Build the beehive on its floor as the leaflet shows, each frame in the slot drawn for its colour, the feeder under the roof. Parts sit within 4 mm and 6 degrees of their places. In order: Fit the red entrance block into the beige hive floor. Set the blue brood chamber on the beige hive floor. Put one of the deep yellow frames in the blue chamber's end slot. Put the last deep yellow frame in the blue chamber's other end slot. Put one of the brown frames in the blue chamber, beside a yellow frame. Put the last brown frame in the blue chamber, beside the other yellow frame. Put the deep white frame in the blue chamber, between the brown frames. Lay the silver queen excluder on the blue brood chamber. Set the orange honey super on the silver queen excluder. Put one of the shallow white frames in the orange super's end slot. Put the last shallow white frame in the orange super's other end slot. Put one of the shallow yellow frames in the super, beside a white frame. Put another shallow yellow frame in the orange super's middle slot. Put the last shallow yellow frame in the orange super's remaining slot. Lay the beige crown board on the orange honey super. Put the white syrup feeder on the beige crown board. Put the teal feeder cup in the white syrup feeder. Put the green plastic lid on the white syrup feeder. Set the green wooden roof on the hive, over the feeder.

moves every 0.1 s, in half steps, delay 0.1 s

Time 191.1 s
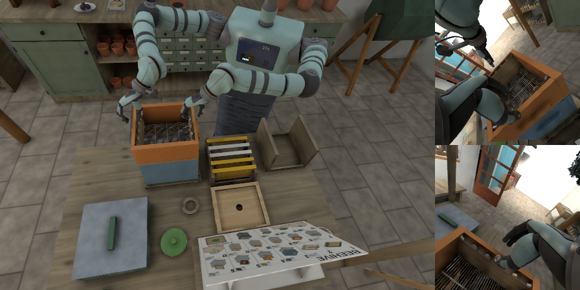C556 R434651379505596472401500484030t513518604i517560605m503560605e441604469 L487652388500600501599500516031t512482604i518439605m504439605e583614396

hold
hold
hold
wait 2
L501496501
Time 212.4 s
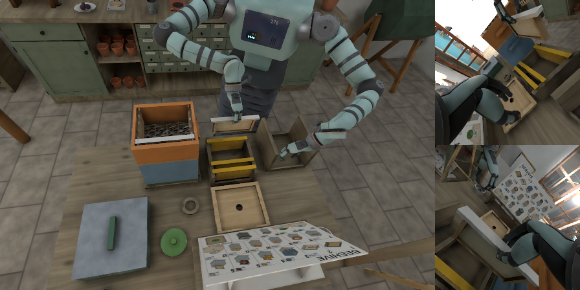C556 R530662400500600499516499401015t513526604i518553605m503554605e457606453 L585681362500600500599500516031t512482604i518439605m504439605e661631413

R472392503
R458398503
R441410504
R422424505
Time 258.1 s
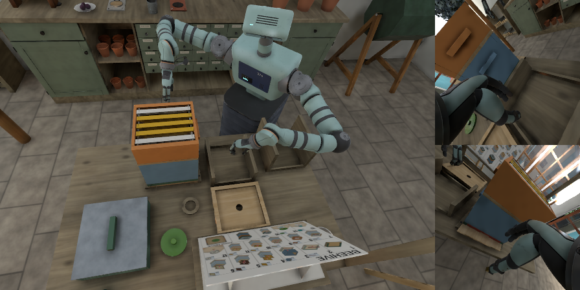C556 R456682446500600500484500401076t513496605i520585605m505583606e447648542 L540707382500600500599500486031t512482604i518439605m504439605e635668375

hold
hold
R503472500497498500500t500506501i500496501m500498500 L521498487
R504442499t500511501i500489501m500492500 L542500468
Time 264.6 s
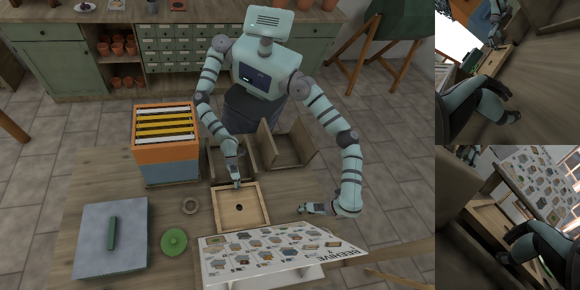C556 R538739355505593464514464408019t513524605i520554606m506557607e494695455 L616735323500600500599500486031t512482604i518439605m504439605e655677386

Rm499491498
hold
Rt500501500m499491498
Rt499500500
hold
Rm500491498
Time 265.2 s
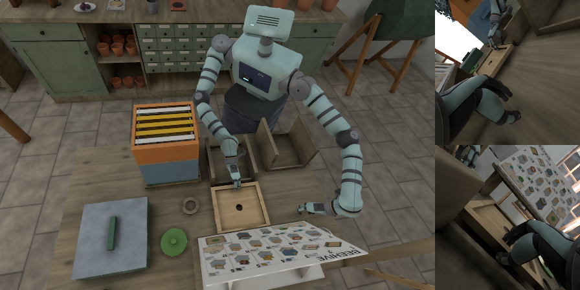C556 R538739354505593464514463408018t512523605i520554606m506553607e494694455 L616735323500600500599500486031t512482604i518439605m504439605e655677386

hold
Rt500501500
Rm500490498
Rt501506499i500495499m499493497
Rt501513497i499492498m499490496
R500500503t502517495i499490497m499488494
R499484504
R499464504t502517495m499488495
R500436503
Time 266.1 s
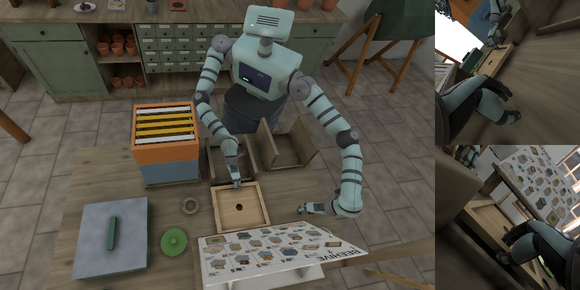C556 R538737354505593464514464408014t513525604i521552606m506551606e493693454 L616735323500600501599500486031t512482604i518439605m504439605e655677386

R500414503e481454487
R500398503e479444485
R500390503e481444485
R500386503e486442486
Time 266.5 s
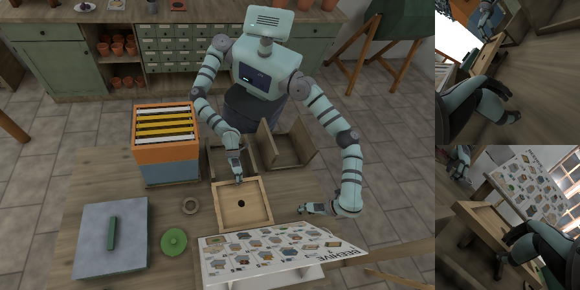C556 R538718354505593465514464408015t512525605i521552606m506552607e488682452 L616735323500600500599500486031t512482604i518439605m504439605e655677386

R500384503e490440487
R500384503e494438489
R500386503e497438489
R500386503e501436490
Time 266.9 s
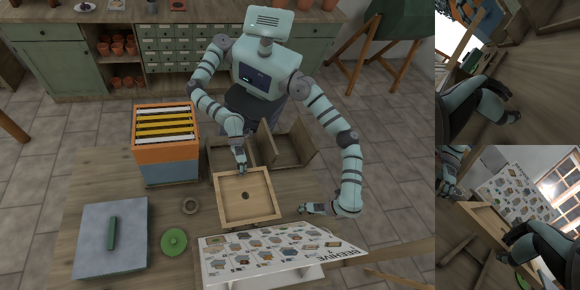C556 R538694354505593465514464408015t512525605i521552606m506552607e486668449 L616735323500600501599500486031t512482604i518439605m504439605e655677386

R499388504e504438493
R492386509e500438497
R483388514e494442503
R472394523497500500500e485448510
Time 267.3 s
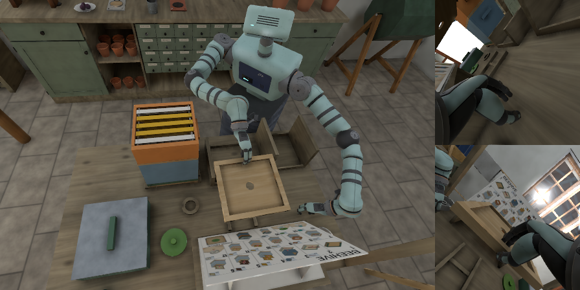C556 R537670355505594465514465408015t512525605i521552606m506552607e485654448 L616735323500600501599500486031t512482604i518439605m504439605e655677386

R459400530496500499500e473454519
R444414540496500499500
R430430549496500499500
R420450556496500499500
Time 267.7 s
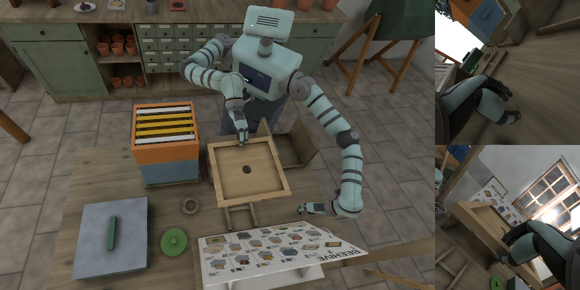C556 R527650362506593463514463408015t512525605i521552606m506552607e476646455 L616735323500600501599500486031t512482604i518439605m504439605e655677386

R413466560496500499500
R410482563496500499500
R409494565496500499500
R409502565497500500500
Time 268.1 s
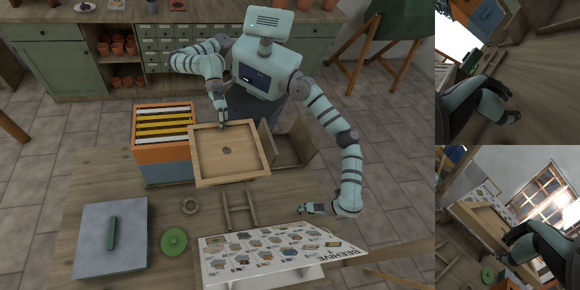C556 R510644373507592461514460409015t512525605i521552606m506552607e464647465 L616735323500600501599500486031t512482604i518439605m504439605e655677386

R407506566497500500500
R407506563496500499500
R407506563496500499500
R409508565496500499500t503517495i498491497
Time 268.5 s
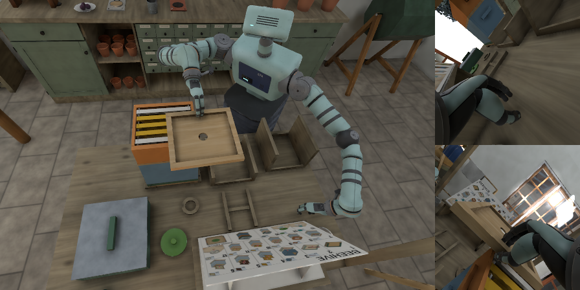C556 R490645386507590458514457411015t512525605i521552606m506552607e451652481 L616735323500600501599500486031t512482604i518439605m504439605e655677386

R409508565496500499500
R409508562
R414512559497502500500
R427514552
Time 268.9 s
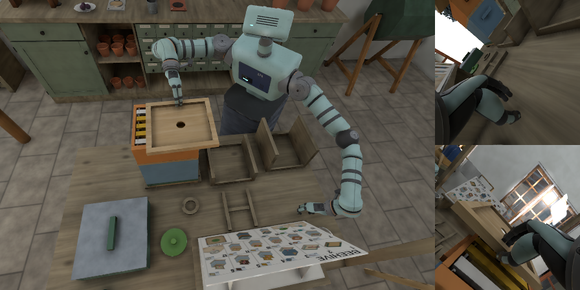C556 R468647401507589455514455412015t513525605i520552606m506552607e443658503 L616735323500600501599500486031t512482604i518439605m504439605e655677386

R438514543497500500500
R458518529
R478520517497500500500
R492512509
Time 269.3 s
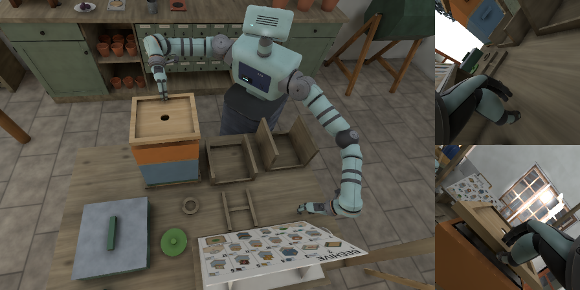C556 R457651409507589454514454413015t513525605i520552606m506552607e442661512 L616735323500600500599500486031t512482604i518439605m504439605e655677386

hold
hold
hold
R500496503
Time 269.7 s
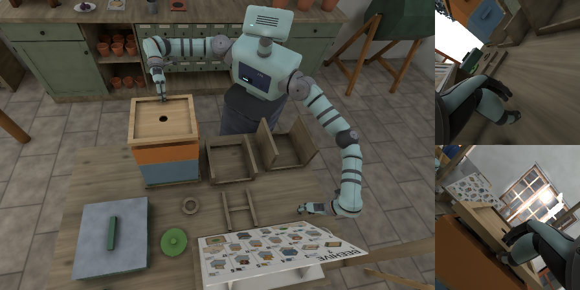C556 R456653409507588454514453413015t513525605i520552606m506552607e442662512 L616735323500600500599500486031t512482604i518439605m504439605e655677386

hold
R500500503
R501504504499500501500
R503504503
R503504503499500501500
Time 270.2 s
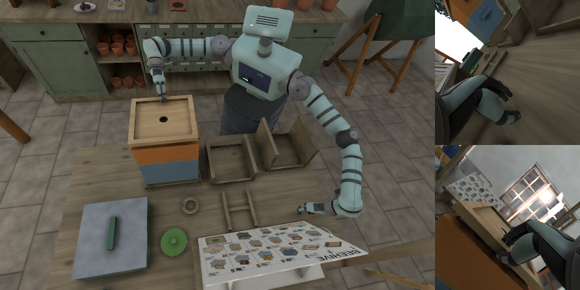C556 R456654409507589454514454413015t513525605i520552606m506552607e442662513 L616735323500600500599500486031t512482604i518439605m504439605e655677386

R501504504
R501504504
R501504504
R500506503500500500500
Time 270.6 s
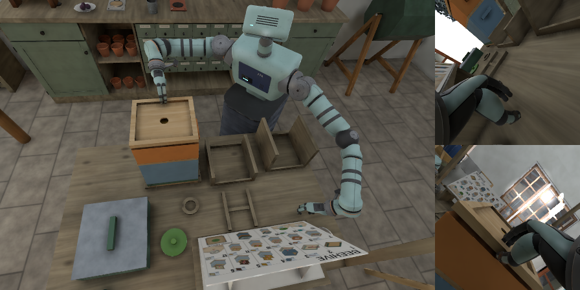C556 R457655409506589454514454413015t513525605i520552606m506552607e442663513 L616735323500600500599500486031t512482604i518439605m504439605e655677386

R500506503
R500504503
hold
R501498504
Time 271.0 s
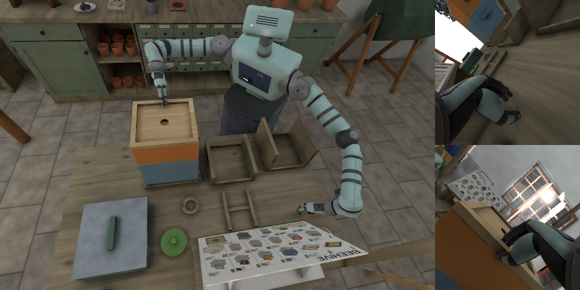C556 R457658409506589455514454412015t513525605i520552606m506552607e442664513 L616735323500600500599500486031t512482604i518439605m504439605e655677386

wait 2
R500498503499500501500t502513496i499493498m499491496
R500496503t501504499i500498499m500497499
R500494503t500499500i500501500m500501500
Rt500499500i500501500m500501500
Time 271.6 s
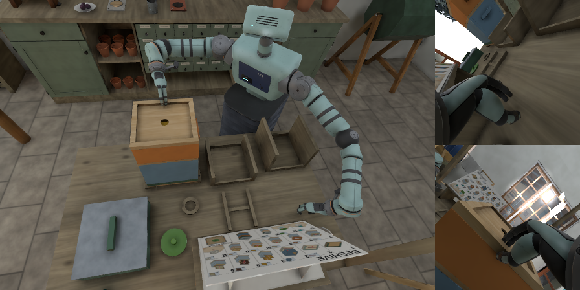C556 R457658409505589455515455412015t513525604i520553606m506552607e442663513 L616735323500600500599500486031t512482604i518439605m504439605e655677386

R500494503t500498500i500502500m500502500
R500492503t500498500i500502500m500502500
R500488503t500495500i500505500m500506499
R500482503t500493499i500506499m499508498
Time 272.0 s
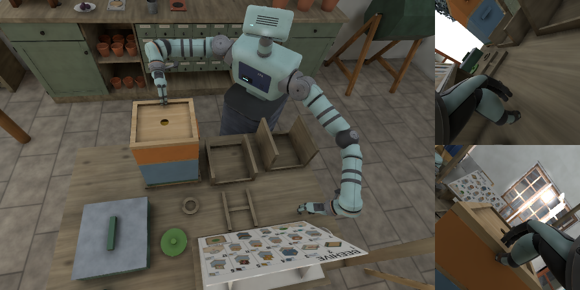C556 R457656409505589454515454412021t513522605i521556606m506555608e442663513 L616735323500600500599500486031t512482604i518439605m504439605e655677386

R500470503t500495500m499506498
R500458503t500499500
R500458503
R501464504
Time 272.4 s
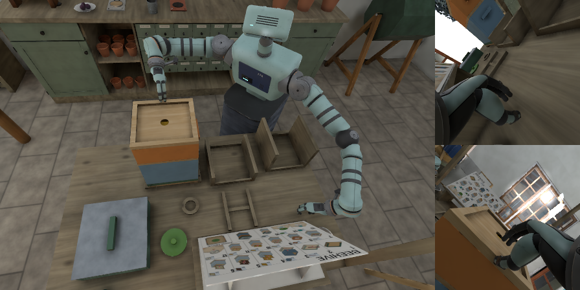C556 R457650409506589454515454412032t513517604i521561605m505561605e442659511 L616735323500600500599500486031t512482604i518439605m504439605e655677386

R501478504500500500500m500499500
hold
hold
hold
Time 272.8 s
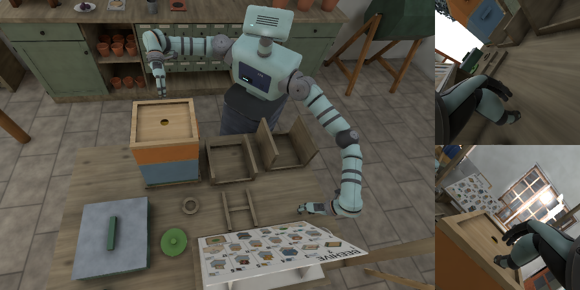C556 R457647409506589455515454412031t513518605i521561605m505561605e442657510 L616735323500600500599500486031t512482604i518439605m504439605e655677386

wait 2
Lt500503501i500496501m500498500
Lt500511502i501487502m500491501
Lt500521501i501481501m501481502
Lt501524499i502477498m502476500
Lt501518497i501483497m502479499
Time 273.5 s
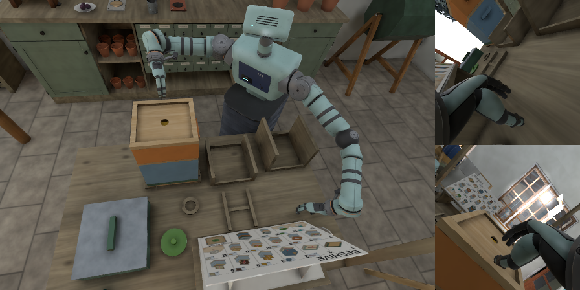C556 R457647409506589455515454412031t513518605i521561605m505561605e442658510 L616735323500600500599500486067t512501606i519420607m504423607e655677386

Lm501488498
hold
hold
hold
R497492525500502500500 L503484497500490500500t500490501i500506501m500505500
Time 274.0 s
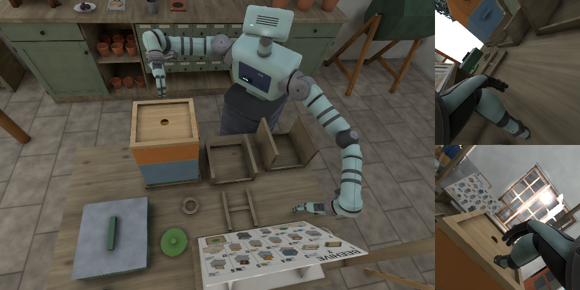C556 R457647409506589455515454412031t513518605i521561605m505561605e442658510 L616735323500600500599500486080t513510603i520412605m505411605e655677386

R495490551500506500500 L506472491500480500500t500484502i500511501m500511500
R494496575499506499500 L510464484499474501500t500484501i500511500m500512500
R490504591499506499500 L515462476499468501500t500487500m500512500
R487510599499508499500 L517460469500466500500t500496500i501507499m500512500
